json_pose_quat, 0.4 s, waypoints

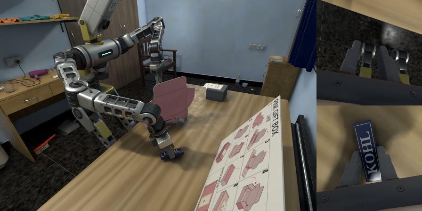R 631 -289 31, 23 21 -95, 67 -74 0, 27. L 359 170 131, 8 0 -100, 0 -100 0, 30. Base. Camera 835 -734 528, -42 76 -49, 89 45 -6
{"right": {"position": [0.631, -0.289, 0.031], "rotation": [0.056, -0.921, -0.356, -0.148], "gripper": 0.027}, "left": {"position": [0.359, 0.170, 0.131], "rotation": [0.001, -0.999, 0.000, -0.042], "gripper": 0.030}, "base": [0.000, 0.000, 0.000]}

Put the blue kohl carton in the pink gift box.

{"right": {"position": [0.631, -0.289, 0.088], "rotation": [0.057, -0.921, -0.356, -0.148], "gripper": 0.025}}
